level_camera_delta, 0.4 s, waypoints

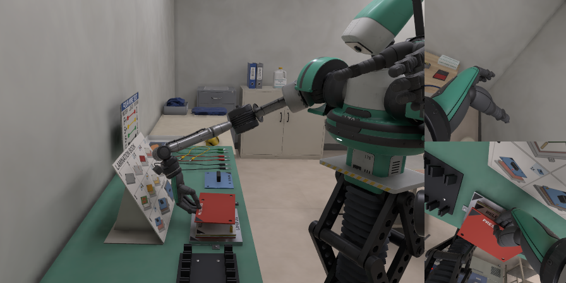R -23 527 1126, 93 34 -16, -34 94 1, 0, tips 19 62 112, 21 72 127, 4 70 126, -12 71 121, -28 80 110. L 206 38 484, -93 29 -24, -22 8 97, 96, tips 15 12 123, 21 -106 124, 4 -106 125, -13 -107 122, -28 -104 102. Base. Camera 623, 0 26 96, 100 -2 0

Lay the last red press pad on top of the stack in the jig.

R501503500497496505500t503514488i499488498m501491497r500499500l500500500 L500500500500500500500 B500500500
